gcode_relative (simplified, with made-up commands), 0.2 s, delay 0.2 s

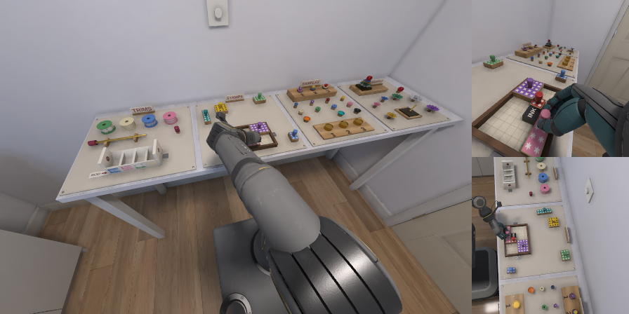R 403 -4 47, 57 -1 -82, -5 -100 -2, 17, tips 13 24 104, 18 53 106, 3 53 105. Camera 12 140 475, 60 -15 -79, -25 -97 0

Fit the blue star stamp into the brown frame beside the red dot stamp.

G91 G1 X-0.7 Y-8.0 Z17.2 A-0.1 B-0.3 C-2.1 S28.8
